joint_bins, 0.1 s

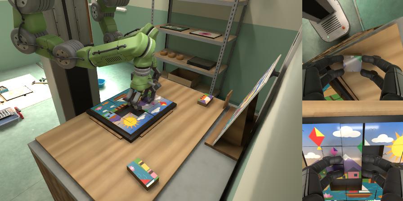R joints -24 -19 84 45 126 140 -120, 457 -30 884, 0 0 -100, 0 -100 0, 42, tips 18 -30 130, 18 28 130, -18 28 130, -18 -29 130. L joints -8 -54 78 92 65 -153 -47, 334 163 875, 0 0 -100, 50 87 0, 38, tips 18 27 131, 18 -27 130, -18 -27 131, -18 26 131. Torso joints 683. Base. Camera 858 -512 1323, -49 68 -55, 79 61 5

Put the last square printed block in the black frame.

128 128 128 128 128 128 128 96 128 128 128 128 128 128 128 128 128 128 128 128 128 128 128 128 128 128 128 47 128 127 127 128 130 127 128 130 127 128 126 127 128 128 128 128
